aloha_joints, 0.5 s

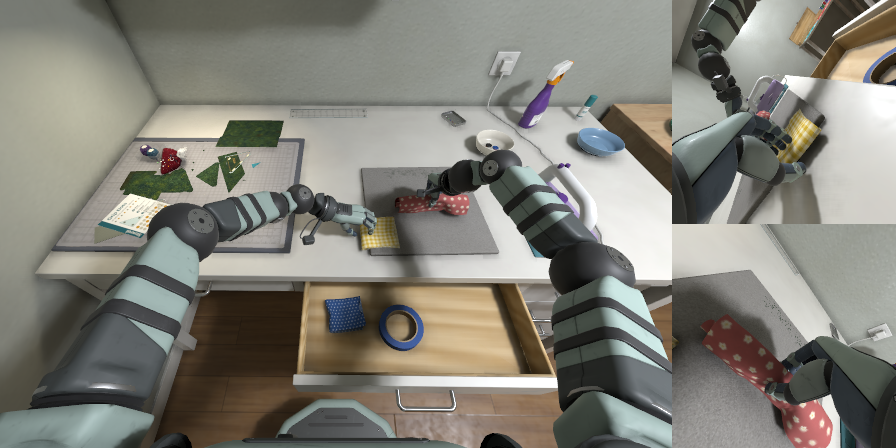R joints 72 36 115 61 56 30 -84, 670 -265 172, 0 -1 -100, 100 -1 0, 5, tips 12 24 105, 19 43 106, 4 41 104, -11 40 103. L joints 87 5 39 51 -26 -36 -84, 576 -70 145, 9 -38 -92, 4 93 -37, 30, tips 13 -18 105, 18 -61 105, 3 -61 105, -11 -61 102. Torso joints 748. Base. Head 0 52. Camera 132 -1 754, 61 0 -79, 0 -100 0
[1.526, 0.087, 0.673, 0.889, -0.458, -0.636, -1.460, 0.37, 0.013, -0.018, 0.105, 0.018, -0.061, 0.105, 0.003, -0.061, 0.105, -0.011, -0.061, 0.102, 1.259, 0.621, 2.009, 1.058, 0.976, 0.522, -1.467, 0.07, 0.012, 0.024, 0.105, 0.019, 0.043, 0.106, 0.004, 0.041, 0.104, -0.011, 0.040, 0.103, 0.748, 0.000, 0.000, 0.000, 0.001, 0.907]

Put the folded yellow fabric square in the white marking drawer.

[1.508, 0.079, 0.679, 0.859, -0.456, -0.652, -1.456, 0.37, 0.012, -0.018, 0.105, 0.018, -0.061, 0.105, 0.003, -0.061, 0.105, -0.011, -0.062, 0.102, 1.268, 0.624, 2.011, 1.060, 0.990, 0.520, -1.462, 0.00, 0.014, 0.042, 0.100, 0.017, 0.036, 0.103, 0.004, 0.040, 0.104, -0.011, 0.038, 0.102, 0.748, 0.000, 0.000, 0.000, 0.000, 0.907]
